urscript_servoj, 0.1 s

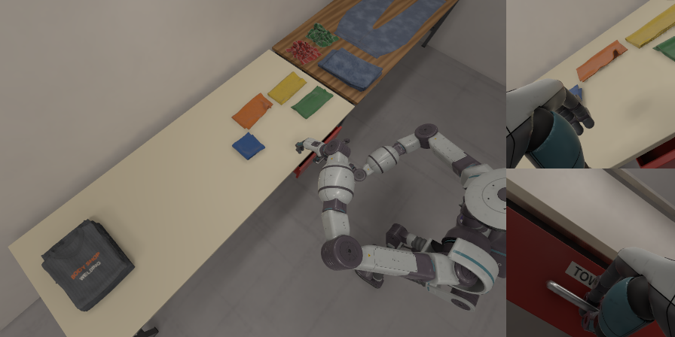R joints 94 42 -103 102 -43 -75 118, 817 -128 664, 82 -1 -57, 57 -1 82, 0, tips 22 51 152, 32 63 154, 6 59 152. L joints 139 40 -100 101 65 -70 67, 850 112 968, 3 1 -100, -100 0 -3, 67, tips 21 -15 153, 30 -102 155, 6 -101 155. Torso joints 305. Base. Camera 645 815 2178, 27 -33 -90, -74 -67 2
servoj([1.6389, 0.7301, -1.8047, 1.7888, -0.7531, -1.3084, 2.0545]) # right
rq_move(255) # right
set_thumb([0.022, 0.051, 0.152]) # right
set_index([0.032, 0.063, 0.154]) # right
set_middle([0.006, 0.059, 0.152]) # right
servoj([2.4306, 0.7024, -1.7428, 1.7605, 1.1399, -1.2173, 1.1632]) # left
rq_move(112) # left
set_thumb([0.021, -0.015, 0.153]) # left
set_index([0.030, -0.102, 0.155]) # left
set_middle([0.006, -0.101, 0.155]) # left
set_torso([0.305])
set_base([0.000, 0.000, 0.0000])

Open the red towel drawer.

servoj([1.6219, 0.7485, -1.8031, 1.8357, -0.7677, -1.3340, 2.0324]) # right
set_thumb([0.026, 0.082, 0.137]) # right
set_index([0.029, 0.041, 0.143]) # right
set_middle([0.007, 0.054, 0.148]) # right
servoj([2.4314, 0.7035, -1.7428, 1.7629, 1.1393, -1.2181, 1.1643]) # left
rq_move(113) # left
set_thumb([0.021, -0.014, 0.153]) # left
set_middle([0.006, -0.101, 0.154]) # left
set_base([0.000, 0.000, -0.0001])
